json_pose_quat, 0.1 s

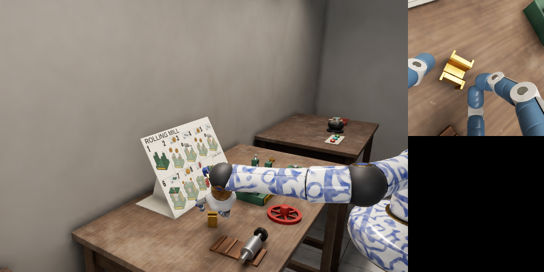R 589 231 873, 37 -57 -74, -84 -55 1, 32, tips 0 -56 147, 7 4 147, -8 4 147. Base. Camera 100 1064 1402, 53 -80 -28, -83 -56 1
{"arm": {"position": [0.589, 0.231, 0.873], "rotation": [0.176, 0.820, -0.442, 0.318], "gripper": 0.032, "thumb": [0.000, -0.056, 0.147], "index": [0.007, 0.004, 0.147], "middle": [-0.008, 0.004, 0.147]}, "base": [0.000, 0.000, 0.000]}

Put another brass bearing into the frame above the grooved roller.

{"arm": {"position": [0.587, 0.231, 0.850], "gripper": 0.031, "thumb": [0.000, -0.056, 0.146], "index": [0.007, 0.003, 0.146], "middle": [-0.007, 0.004, 0.147]}}
